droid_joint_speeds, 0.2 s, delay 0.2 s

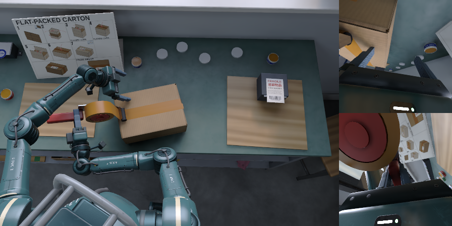R joints 46 -6 -94 89 -44 -83 20, 451 170 219, 97 23 0, -8 34 -94, 22. L joints 75 15 -90 54 107 -53 -49, 604 0 129, 11 -56 -82, 98 21 -1, 110. Torso joints 488. Base. Camera 123 -193 1265, 30 0 -95, 1 -100 0

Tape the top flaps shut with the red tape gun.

[-0.02, -0.21, 0.02, -0.20, 0.00, 0.01, -0.02, 1.00, 0.00, 0.00, 0.00, 0.00, 0.00, 0.00, 0.00, 0.00, 0.000, 0.000, 0.000, 0.00]
